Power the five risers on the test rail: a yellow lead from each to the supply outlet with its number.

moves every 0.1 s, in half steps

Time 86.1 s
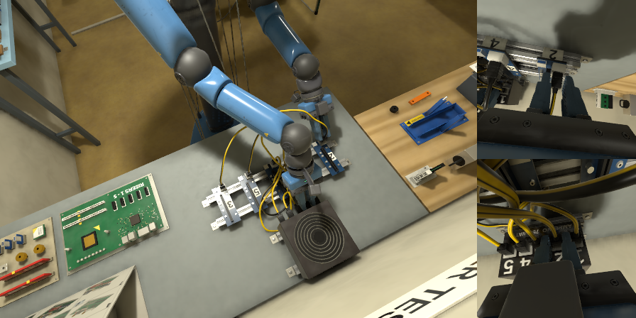C566 R541678290523585453590500543019e464617365 L561682347531569434590501543020e512635459

hold
hold
hold
hold
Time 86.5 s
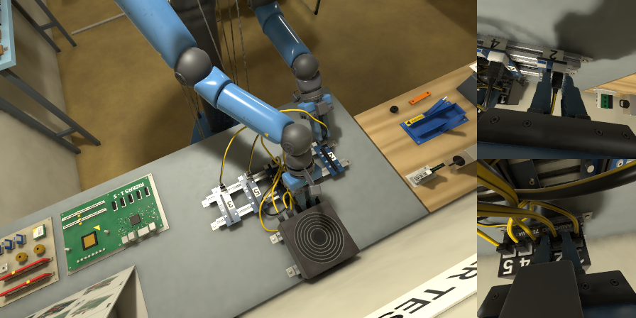C566 R541678290523585453590500543019e465617365 L561682347531569434590501543020e512635459

R497490506 L497494508
R495480512 L494486515
R492468519 L487474525
R487458525 L484464533
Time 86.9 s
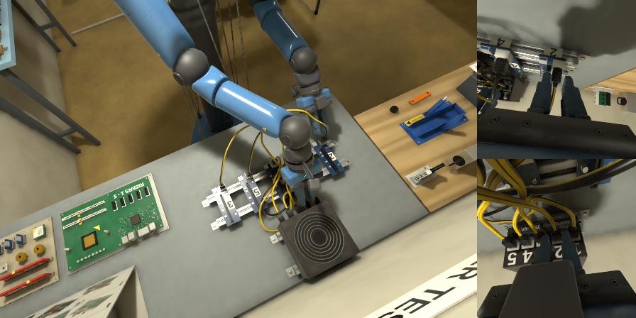C566 R539673293523585453590500543019e462619367 L559678351531569434590501543020e511634462

R487452527 L482460536
R487454527 L482462536
R490466519 L487472527
R495480512 L492482515
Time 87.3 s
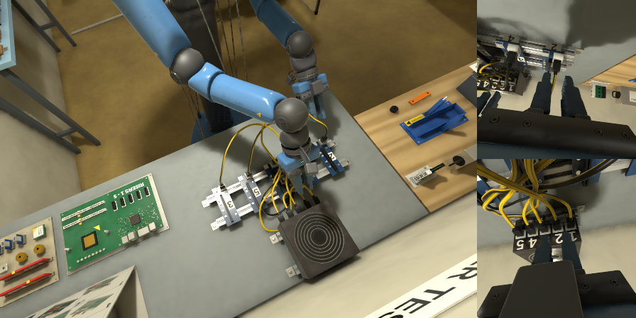C566 R537664298523585453590500543019e459622371 L555670358531569434590501543020e508632470

R500490504 L497492506
L500498502
R500500500 L500500500
hold
hold
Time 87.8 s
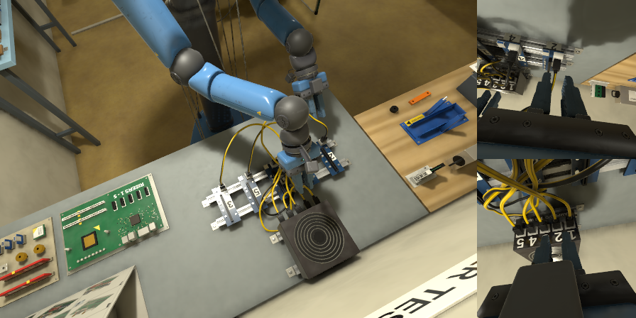C566 R537664298523585453590500543019e459623372 L555670358531569434590501543020e508631471

hold
R488492497500504500540 L506494503500498500540
R475482491500506500500 L515486506500494500500
R453468487498510500500 L527474513500490500500
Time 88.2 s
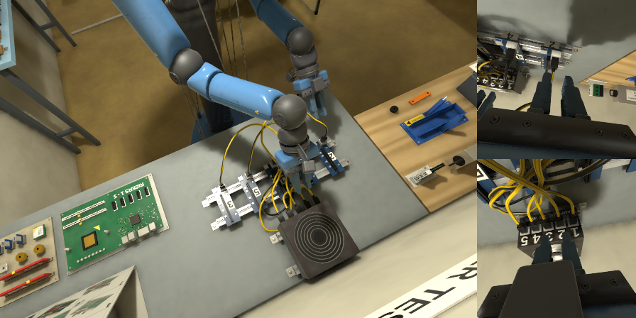C566 R534662297522585452591500541022e458623372 L557668359532569435589501545024e507631471

R434460481500516500500 L540464518500486500500
R418462477500518500500 L552460526500482500500
R406468474500520500500 L559460528500478500500
R396480471500522500500 L559466528500480498500
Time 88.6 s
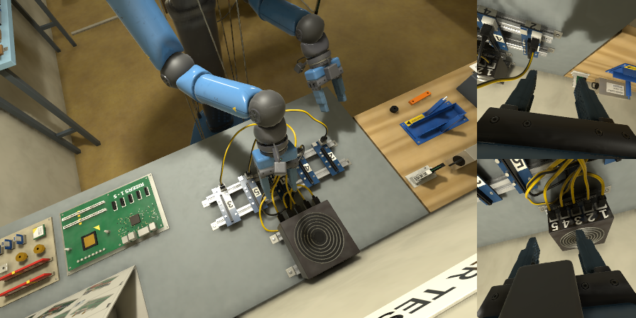C566 R517654292515585449596500529059e450627373 L568660364540569439583501556060e505632468

R391488466500522500500 L552472524500484498500
R389494466500522502500 L536482518500488500500
R387496468500522502500 L523488510500492500500
R387496470500522500500 L512496505
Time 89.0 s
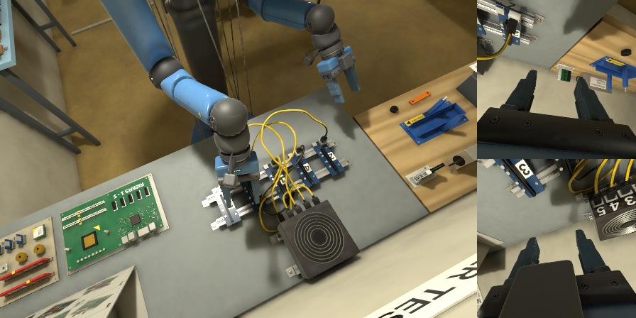C566 R492652285507585448599500512059e441630374 L576655368545569443577501563060e504632464

R389494470500522500500
R398494471500520500500
R412496475500518502500
R435498483500512502500
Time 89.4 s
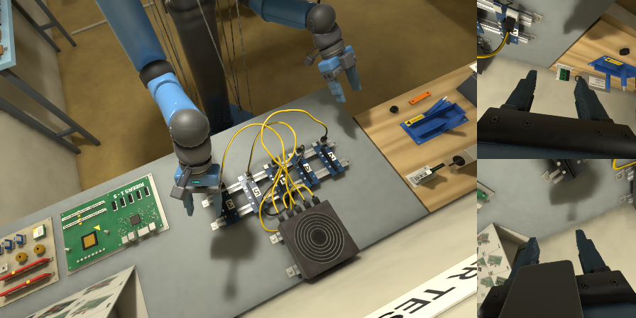C566 R469651279499585447600500497059e434631374 L577655368546569444577501564060e504633464

R459498490500508500500
R482498496
R496498500
hold
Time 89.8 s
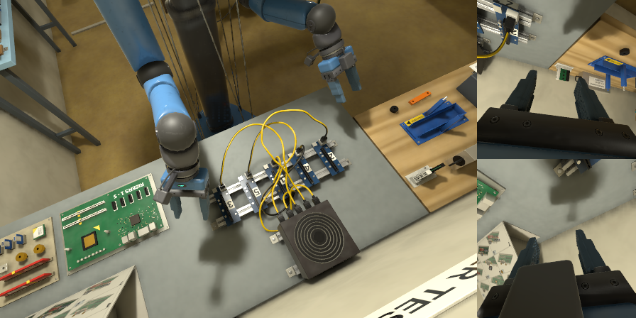C566 R464650277497585448600499494059e433631374 L577656368546569444577501564060e504633464

hold
L500498500
hold
R500500500
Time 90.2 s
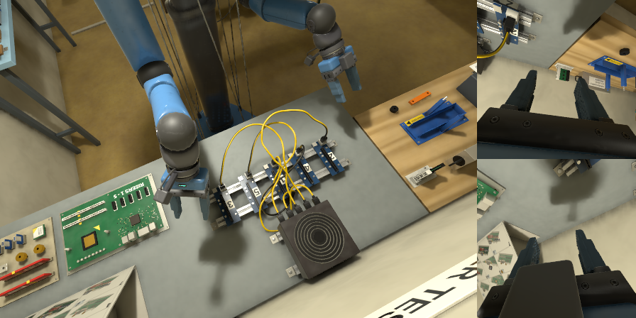C566 R464650277497585448600500494059e433631374 L577655368546569444577501564060e504633464

hold
R500500500
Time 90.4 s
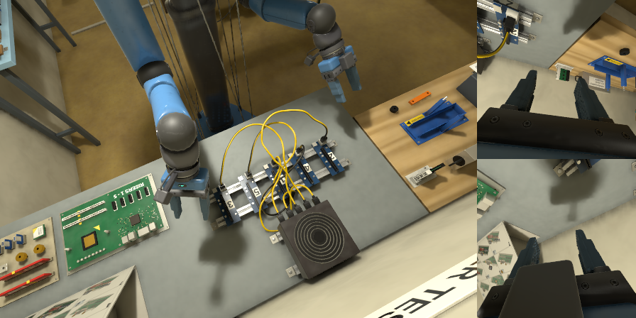C566 R464650277497585448600500494059e433631374 L577655368546569444577501564060e504633464

done
